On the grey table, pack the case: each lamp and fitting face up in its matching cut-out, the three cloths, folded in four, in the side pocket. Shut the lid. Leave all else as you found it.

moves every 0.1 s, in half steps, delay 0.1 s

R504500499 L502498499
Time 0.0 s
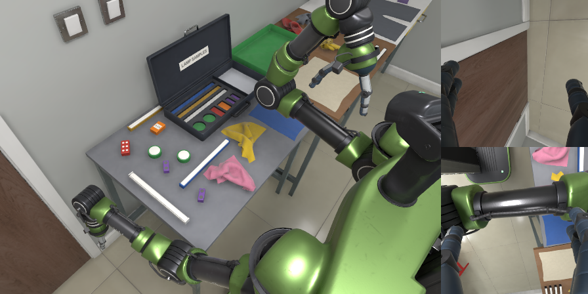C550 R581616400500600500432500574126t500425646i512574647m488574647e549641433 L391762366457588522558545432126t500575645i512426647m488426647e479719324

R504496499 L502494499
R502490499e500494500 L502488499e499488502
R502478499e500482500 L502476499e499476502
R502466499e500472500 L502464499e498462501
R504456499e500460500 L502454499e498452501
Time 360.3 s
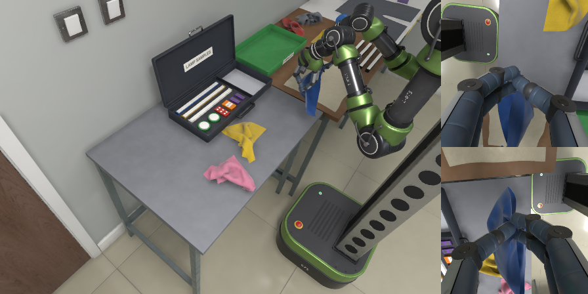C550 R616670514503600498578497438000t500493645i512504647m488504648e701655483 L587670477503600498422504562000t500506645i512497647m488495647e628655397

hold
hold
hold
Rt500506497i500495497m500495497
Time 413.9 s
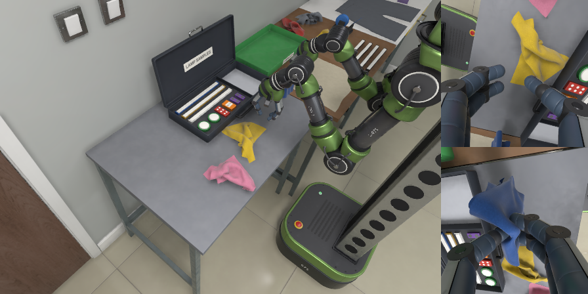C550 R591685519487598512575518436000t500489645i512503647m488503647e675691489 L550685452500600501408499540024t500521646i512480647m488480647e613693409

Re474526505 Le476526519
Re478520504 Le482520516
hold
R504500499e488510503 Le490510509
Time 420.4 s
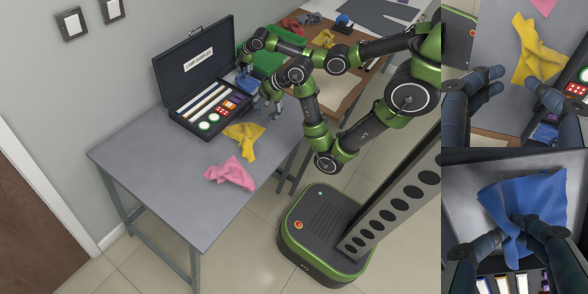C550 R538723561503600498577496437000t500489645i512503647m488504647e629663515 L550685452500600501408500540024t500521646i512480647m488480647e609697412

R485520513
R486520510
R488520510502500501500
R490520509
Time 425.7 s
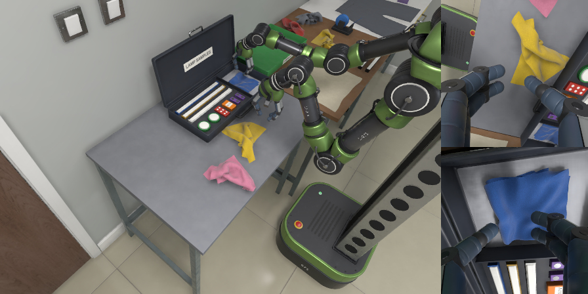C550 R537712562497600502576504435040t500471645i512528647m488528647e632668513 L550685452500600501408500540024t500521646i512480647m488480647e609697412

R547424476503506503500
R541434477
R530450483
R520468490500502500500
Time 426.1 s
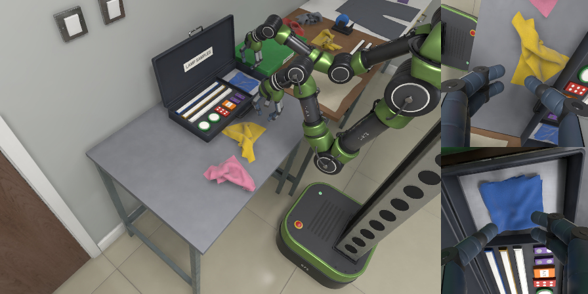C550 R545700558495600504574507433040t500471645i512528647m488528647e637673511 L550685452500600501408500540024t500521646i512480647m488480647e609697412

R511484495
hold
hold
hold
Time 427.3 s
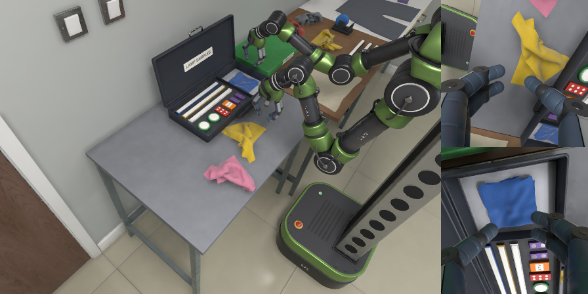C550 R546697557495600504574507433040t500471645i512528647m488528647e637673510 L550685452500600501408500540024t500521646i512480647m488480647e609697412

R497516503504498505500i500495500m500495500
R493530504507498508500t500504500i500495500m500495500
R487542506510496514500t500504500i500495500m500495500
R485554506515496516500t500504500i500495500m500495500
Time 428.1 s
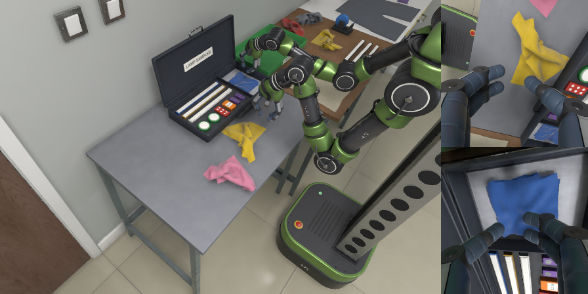C550 R541712560481597516574525437020t500480645i512517647m488517647e643680507 L550685452500600501408500540024t500521646i512480647m488480647e609697412

R486550508510496514500t500504500i500495500m500495500
R489542505507498510500t500504500i500495500m500495500
R493534506t500504500i500495500m500495500
R495530506t500504500i500495500m500495500
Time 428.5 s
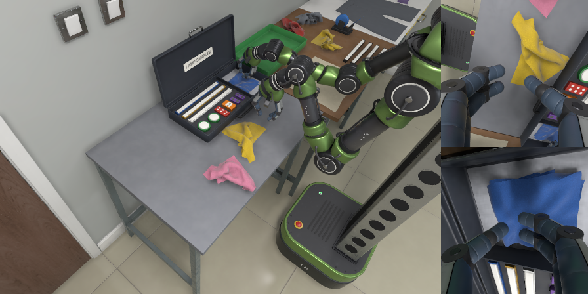C550 R538720561474594521573533440009t500485645i512512647m488511647e645681506 L550685452500600501408500540024t500521646i512480647m488480647e609697412

R497528505t500504500i500495500m500495500
R497524503t500504500i500495500m500495500
R497524503t500504500i500495500m500496500
R497524503t500504501
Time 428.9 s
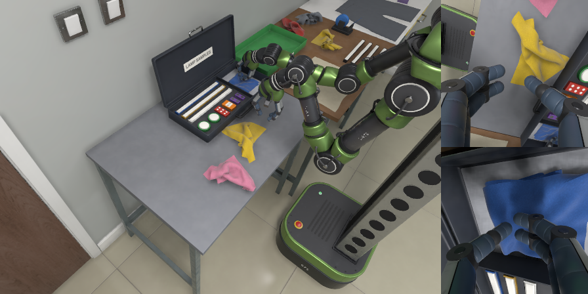C550 R537725562474594521573533440000t500490645i512506647m488506647e645681506 L550685452500600501408500540024t500521646i512480647m488480647e609697412

R497522503t500504501
R497518503t500501500
R499510502t500504498i500497499m500496499
R501506502t500507496i500492497m500492497
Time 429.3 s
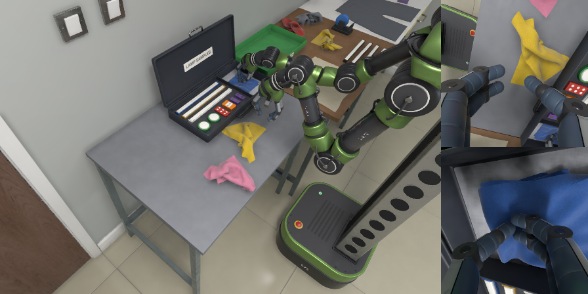C550 R536729563474594521573534440000t500493645i512504647m488504647e644680507 L550685452500600501408500540024t500521646i512480647m488480647e609697412

Rt500510495i500490496m500490496
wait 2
R500498500
R498498501
R497498503
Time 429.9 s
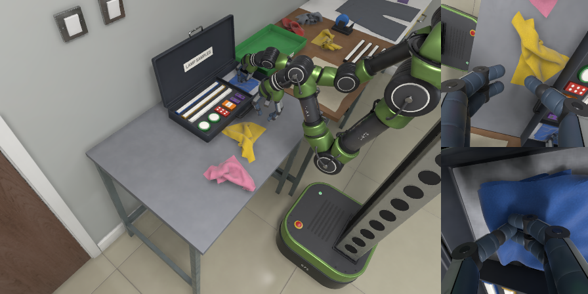C550 R536729563474594521573534440000t500494644i512501646m488501646e643680507 L550685452500600501408500540024t500521646i512480647m488480647e609697412

R493498506
R492498509
R490496509
R490498509
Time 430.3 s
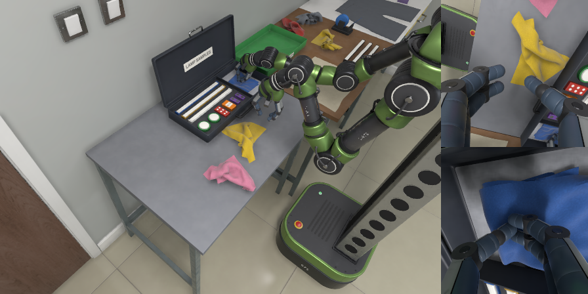C550 R535729564474594521573534440000t500494644i512501646m488501646e642678508 L550685452500600501408500540024t500521646i512480647m488480647e609697412

R490498509
R490498509
R488496510
R490498509
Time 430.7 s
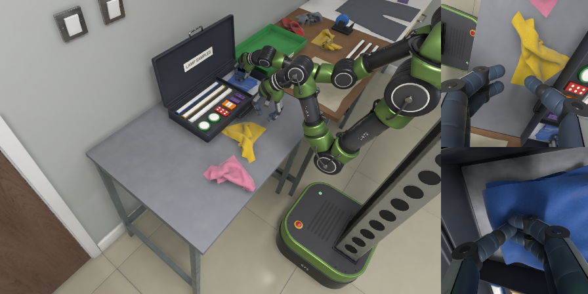C550 R533729566474594521573534440000t500494644i512501646m488501646e639676509 L550685452500600501408500540024t500521646i512480647m488480647e609697412

R492498507
R493498506
hold
R499498502
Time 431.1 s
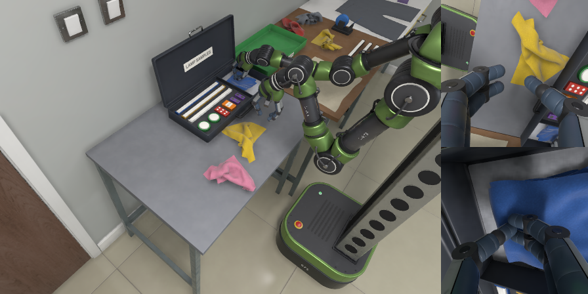C550 R531729567474594521573534440000t500494644i512501646m488501646e637674510 L550685452500600501408500540024t500521646i512480647m488480647e609697412

hold
hold
hold
R504494499
R505488496
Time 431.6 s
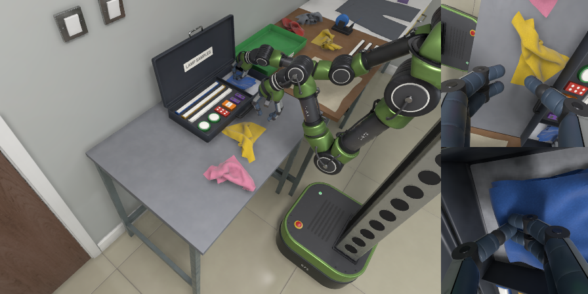C550 R530729568474594521573534440000t500494644i512501646m488501646e637673510 L550685452500600501408500540024t500521646i512480647m488480647e609697412

R505478496
R507470494
R510462493
R514456492499500498500
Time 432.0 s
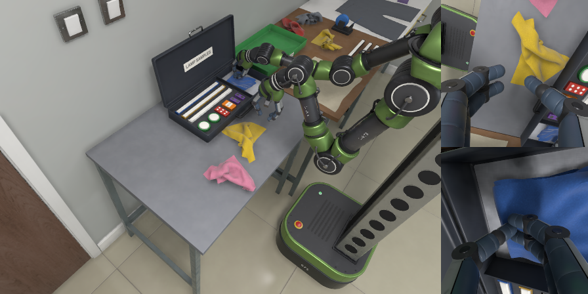C550 R531726567474594521573534440000t500494644i512501646m488501646e638675510 L550685452500600501408500540024t500521646i512480647m488480647e609697412

R523448485496502495500
R529442479494502493500t500507497i500496498m500496498
R540434474491504490500
R545430470490504488500t500502499i500500499m500500499
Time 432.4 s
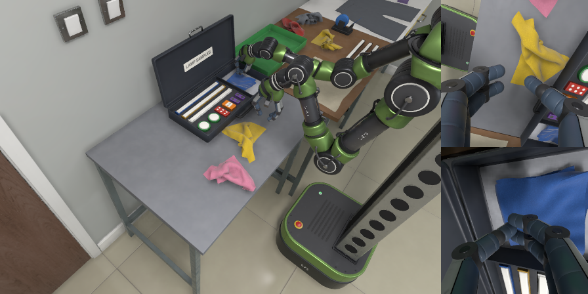C550 R535717564476595519573531439000t500494644i512501646m488501646e641677508 L550685452500600501408500540024t500521646i512480647m488480647e609697412

R549426467490504486500t500501500i500501500m500501500
R550428465490504486500i500500499m500500499
R549430467490504486500
R545436470488504487500
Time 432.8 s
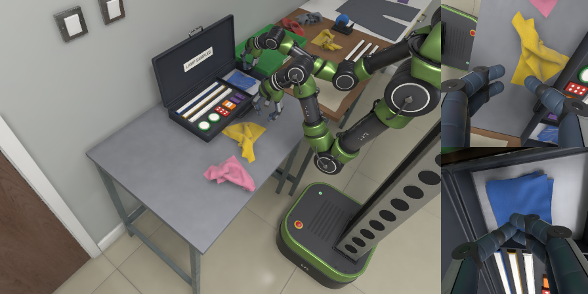C550 R543705559483598514573522435000t500494645i512503646m488503646e642679507 L550685452500600501408500540024t500521646i512480647m488480647e609697412

R535448477490502488500m500498500
R527462484493502492500
R516478491
hold
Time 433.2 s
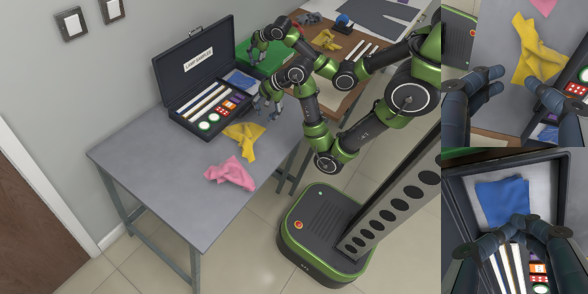C550 R549696555489599509573514433000t500494645i512503646m488503646e641678507 L550685452500600501408500540024t500521646i512480647m488480647e609697412

hold
hold
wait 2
R502494499 L502500499
R502488499e497488503 Le507494496
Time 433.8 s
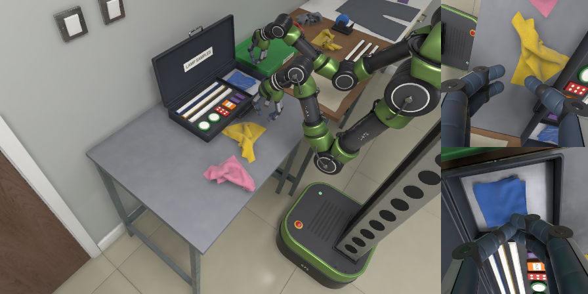C550 R549696554490599509573514433000t500494645i512503646m488503646e641678507 L550685452500600501408500540024t500521646i512480647m488480647e609697412

R502482499e499482502 Le512488492
R502476499e499476502 Le517482487
R502474499e499472502 Le521478486
R502468499e499466502 Le524474483
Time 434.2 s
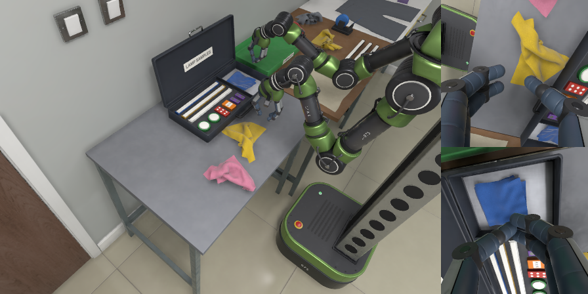C550 R549693554490599509573514433000t500494645i512503646m488503646e641674507 L550685452500600500408500540024t500521646i512480647m488480647e612695410

R502462499e499462502 L502500499e527468479
R502458499e499456502 Le531464478
R502454499e499454502 Le531460476
R504452499e499450502 Le533458476
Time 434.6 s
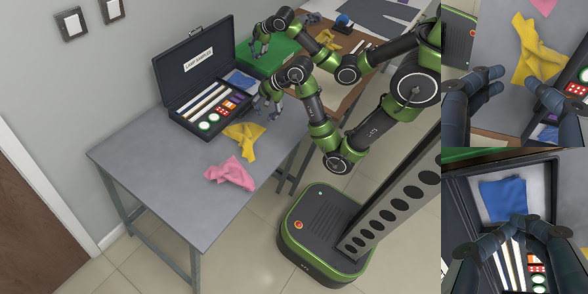C550 R549686554490599509573514433000t500494645i512503646m488503646e641667507 L550685452500600500408500540024t500521646i512480647m488480647e617689407

R504448499e499448502 Le533454476
R502446499e499446502 Le533452476
R502444499e497444503 Le531450476
R502442499e497444503 Le529450479
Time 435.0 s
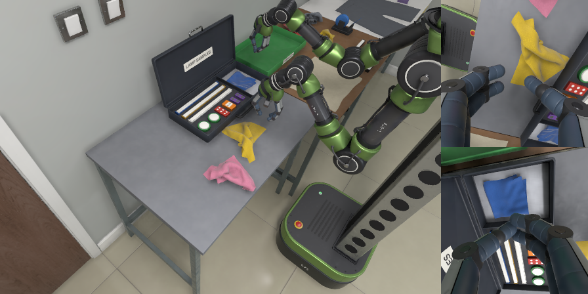C550 R549677554490599509573514433000t500494645i512503646m488503646e641658507 L550686452500600500408500540024t500521646i512480647m488480647e622681403

R502442499e497444503 Le527450479
R502442499e497446503 Le526450482
R502444499e499446502 Le524450483
R502446499e499446502 Le522448483
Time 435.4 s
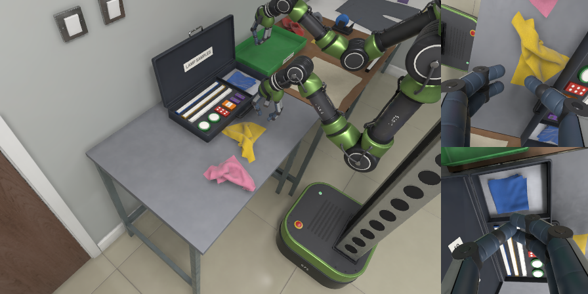C550 R549668554490599509573514433000t500494645i512503646m488503646e641649507 L550686452500600500408500540024t500521646i512480647m488480647e627672399

R502448499e501446502 Le520446484
R504452499e501446502 Le519446486
R504454499e501450502 Le517448487
R504460501e501456502 L504498499e514456490
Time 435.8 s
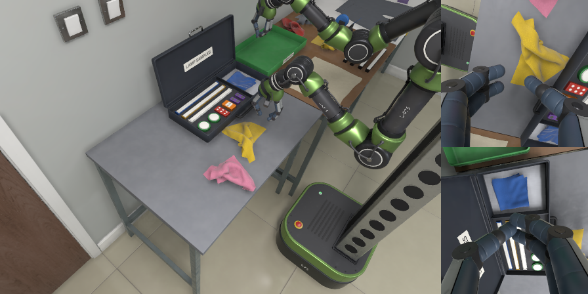C550 R549659554490599509573514433000t500494645i512503646m488503646e641640507 L550686452500600500408500540024t500521646i512480647m488480647e630663396

R502464501e499462502 Le510462493
R502470499e499468502 Le507470494
R502472499e498472501 Le505474496
R502478499e498478501 L502496499
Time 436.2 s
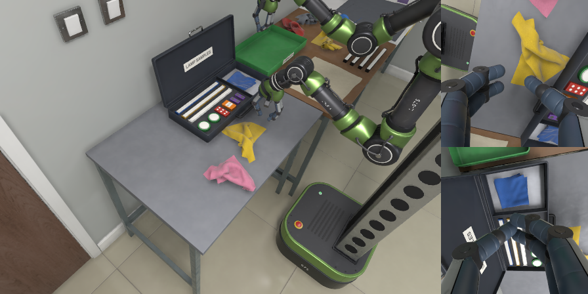C550 R549653555490599509573514433000t500494645i512503646m488503646e641635507 L550686452500600500408500540024t500521646i512480647m488480647e632657395

R504484499
R504490499
L502498499
R502496499
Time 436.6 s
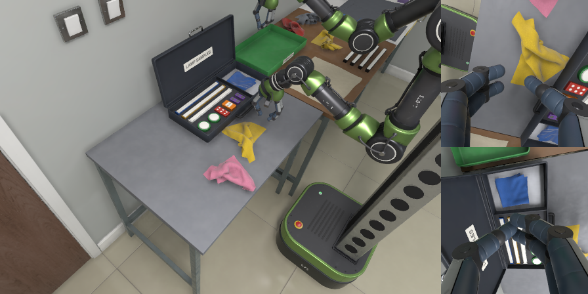C550 R549651555490599509573514433000t500494645i512503646m488503646e641633507 L550685452500600501408500540024t500521646i512480647m488480647e633655395

hold
hold
R512500497m500499499 L504504505500494500500t500502500i500498500m500498500
R526502495t500497500i500503501m500503500 L505510511500488500500t500503500i500497500m500497500
R547506490498502499500t500487501i500514502m500513501 L508522519498478501500
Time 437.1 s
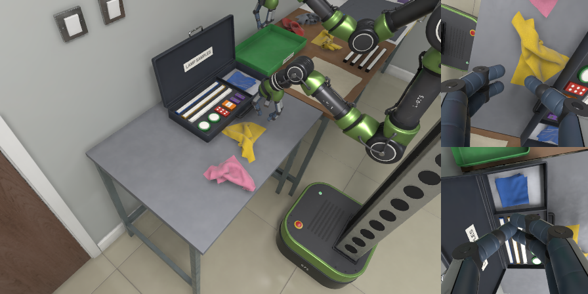C550 R550651554490599509573514433000t500494645i512503646m488503646e642634507 L550686452500600501408500538026t500522646i512479647m488479647e632655395

R564508485t500481501i500519501m500521501 L510530526499468502500
R576512482497504497500t500481500i500518500m500519500 L512540534501460502500
R584514482i500515500m500515500 L513544536501456502500
R586514481497504497500i500509500 L513546538500454500500
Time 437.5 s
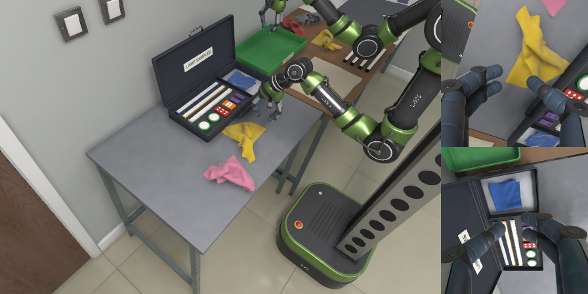C550 R560653552491599508572512432029t500475646i512521647m488522647e650640504 L552692457499600500402499520030t500524646i512477647m488477647e630655396

R588514480497502497500 L513546538500454500500
R588514479496502495500 L511544538500454500500
R588514479496504495500 L513546538500454500500
R588514479 L511544538500454500500
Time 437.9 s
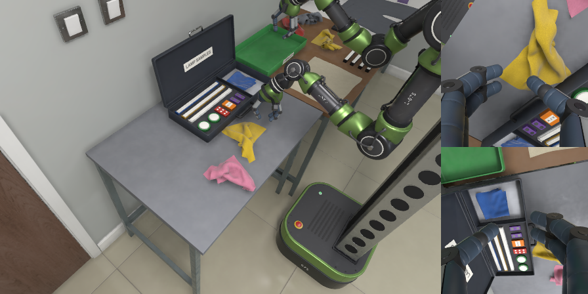C550 R575655548493600507571510431039t500471645i512528647m488528647e661647501 L553700464500600500400500492030t500524646i512477647m488477647e626655400

R588516479497504497500 L513546536500454500500
R589520476496504495500 L512544534500456500500
R590524472496504495500 L511544530500456500500
R589528470494504495500 L510544526502454499500
